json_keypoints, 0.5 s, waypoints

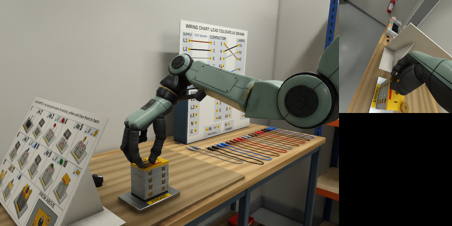R 597 313 143, 0 0 -100, -10 99 0, 16, tips 19 40 147, 31 75 150, 7 74 149, -13 49 73. Base. Camera -62 516 399, 91 -37 -19, -37 -93 2
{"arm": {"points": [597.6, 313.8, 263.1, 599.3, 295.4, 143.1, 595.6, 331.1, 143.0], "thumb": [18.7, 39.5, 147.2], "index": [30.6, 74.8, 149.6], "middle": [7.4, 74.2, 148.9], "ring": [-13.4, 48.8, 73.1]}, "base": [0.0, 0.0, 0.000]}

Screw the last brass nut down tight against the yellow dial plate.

{"arm": {"points": [595.9, 314.9, 262.9, 590.1, 306.1, 142.9, 602.7, 322.8, 142.9], "thumb": [21.6, 50.4, 144.2], "index": [29.8, 69.9, 147.4], "middle": [7.4, 69.8, 147.2], "ring": [-13.5, 50.8, 67.6]}, "base": [0.3, 0.0, 0.000]}
